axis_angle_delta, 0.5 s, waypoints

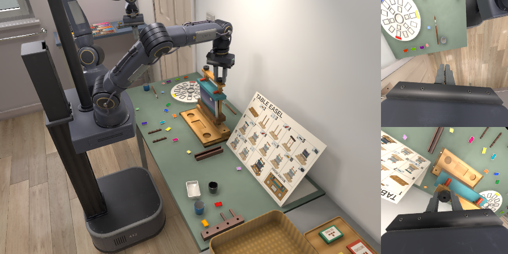R 545 -278 295, 0 0 -100, -60 80 0, 28. L 338 333 327, 1 0 -100, -96 26 -1, 2. Base. Camera -22 -1257 911, 31 73 -62, 91 -41 -4

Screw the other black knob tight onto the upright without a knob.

right position: -0.1 0.1 0.0; rotation: 0.01 0.01 -1.00 60.9; gripper: 0.0
left position: 0.0 0.0 0.0; rotation: -0.63 0.65 -0.42 0.2; gripper: 0.6
base: 0.0 0.0 0.0
